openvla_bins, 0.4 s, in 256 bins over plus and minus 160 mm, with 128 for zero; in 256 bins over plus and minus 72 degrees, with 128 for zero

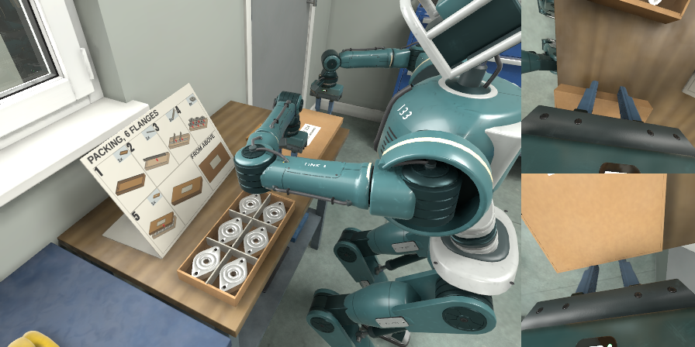R 244 -234 1279, 0 77 64, -89 -29 35, 36. L 78 -28 1027, 0 78 62, -89 -29 35, 36. Base. Camera 679, 0 -78 -63

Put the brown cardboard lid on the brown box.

115 128 94 128 128 128 83 115 128 94 128 128 128 84 128 128 128
